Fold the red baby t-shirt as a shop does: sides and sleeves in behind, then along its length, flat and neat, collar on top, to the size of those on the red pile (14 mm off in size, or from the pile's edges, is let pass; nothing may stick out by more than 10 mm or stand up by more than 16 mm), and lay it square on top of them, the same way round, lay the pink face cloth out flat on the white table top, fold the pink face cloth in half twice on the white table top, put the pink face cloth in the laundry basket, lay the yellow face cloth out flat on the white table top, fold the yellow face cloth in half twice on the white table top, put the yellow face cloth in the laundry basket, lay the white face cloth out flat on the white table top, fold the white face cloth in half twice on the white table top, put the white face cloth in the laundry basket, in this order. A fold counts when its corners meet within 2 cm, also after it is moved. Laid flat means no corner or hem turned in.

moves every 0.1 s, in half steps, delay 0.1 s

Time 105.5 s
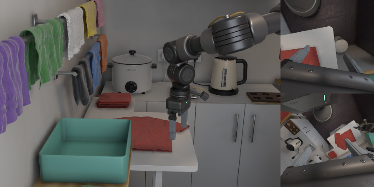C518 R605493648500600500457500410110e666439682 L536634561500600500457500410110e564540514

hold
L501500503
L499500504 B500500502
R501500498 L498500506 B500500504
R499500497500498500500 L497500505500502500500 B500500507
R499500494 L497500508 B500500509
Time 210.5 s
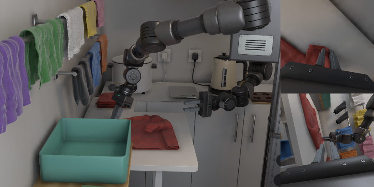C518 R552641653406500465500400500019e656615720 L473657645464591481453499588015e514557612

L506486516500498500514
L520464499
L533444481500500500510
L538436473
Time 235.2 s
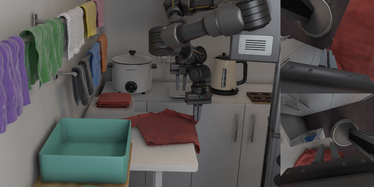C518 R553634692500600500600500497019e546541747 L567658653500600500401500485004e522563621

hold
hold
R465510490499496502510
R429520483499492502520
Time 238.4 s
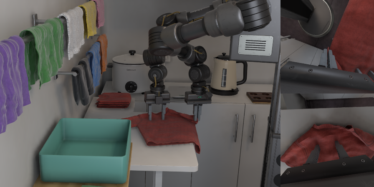C518 R522661662500600500599500517050e536560712 L567658653500600500401500485004e522563621

hold
hold
hold
hold
hold
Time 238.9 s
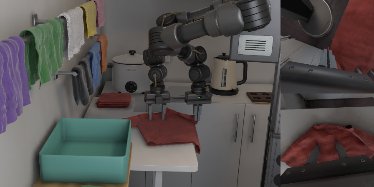C518 R522661662500600500599500517050e536560712 L567658653500600500401500485004e522563621

L500500500500500500509
hold
hold
hold
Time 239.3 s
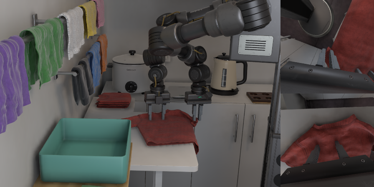C518 R522661662500600500599500517050e536560712 L567658653500600500401500485013e522563621

L500500500500500500513
hold
L500500500500500500514
hold
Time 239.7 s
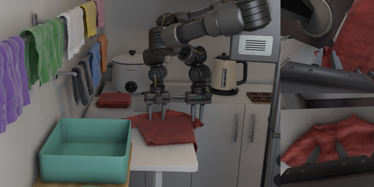C518 R522661662500600500599500517050e536559712 L567658653500600500401500485033e522563621

L500498500500500500510
L499482497
L501458496500500500510
L500440493
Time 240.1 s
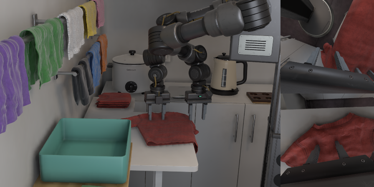C518 R522661662500600500599500517050e536560712 L567656653500600500401500485057e522562621

L500436490
L485456475
L467482453500500500504
L452500435
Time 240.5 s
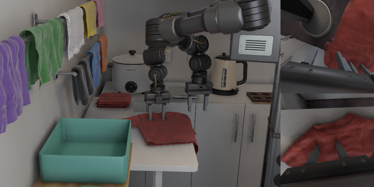C518 R522661662500600499599501516050e536559712 L566645649500600500401500485064e519555621

L450506429e455492428
L450506429500498500500
L450506429500498500504
L450504431
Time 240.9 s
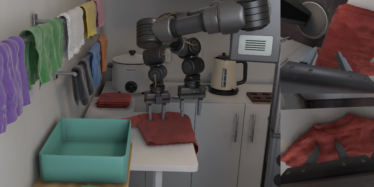C518 R522661662500600500599500517050e536559712 L556646636500600501401500484068e510553607

L450504429
L450506429
L449506430
L458518441497498501500
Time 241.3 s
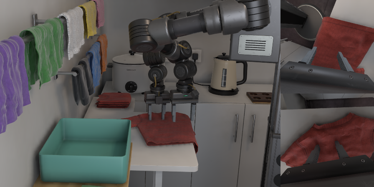C518 R522661662500600500599500516050e536559712 L546647622500600501401500484068e504553589

L468534458497498501503
L478548472e502528458
L480550476e504528459
L486538481e503522468
